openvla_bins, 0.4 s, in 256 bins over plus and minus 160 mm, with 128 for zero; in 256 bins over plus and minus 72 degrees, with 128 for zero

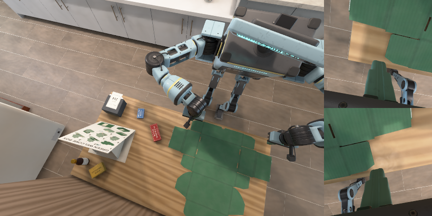R 176 64 882, 7 35 94, -95 -27 17, 0. L 584 186 804, 6 34 94, -94 -29 17, 0. Base. Camera 1771, -7 -35 -94

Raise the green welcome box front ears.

128 139 149 128 128 128 1 128 138 149 128 127 128 0 128 128 128
